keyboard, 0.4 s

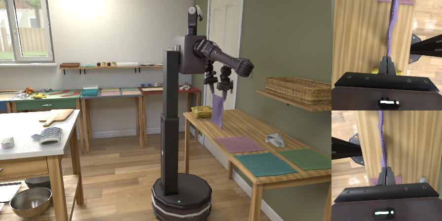R 444 404 1810, 6 98 19, 98 -9 19, 2. L 397 404 2033, 17 94 -31, -97 10 -24, 1. Base. Camera 676, 0 27 96, 100 0 0

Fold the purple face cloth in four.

R> f2 x2 L> f2 x1
